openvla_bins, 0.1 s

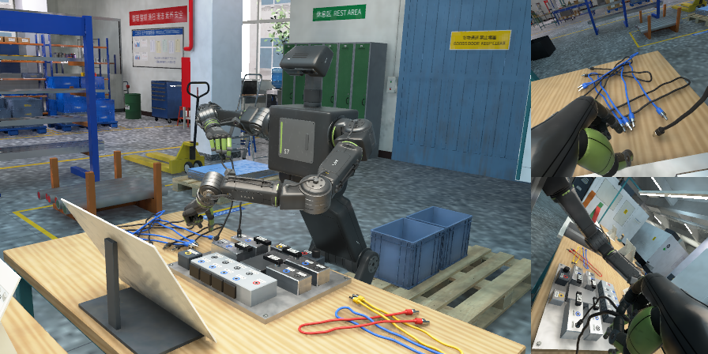R -134 -53 1667, 15 97 -17, 35 -21 -91, 0, tips 18 36 106, 19 53 108, 6 45 63, -10 43 56, -22 41 51. L -195 159 1570, 18 82 54, 82 17 -54, 16, tips 15 -26 125, 15 -69 126, 7 -44 74, -10 -40 66, -21 -39 60. Base. Camera 612, 3 -97 -23

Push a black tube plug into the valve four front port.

128 128 128 128 128 128 0 128 128 128 128 128 128 128 128 128 128 128 128 128 128 128 130 131 136 122 132 137 43 128 128 128 128 128 128 128 128 128 128 128 128 128 128 128 128 128 128
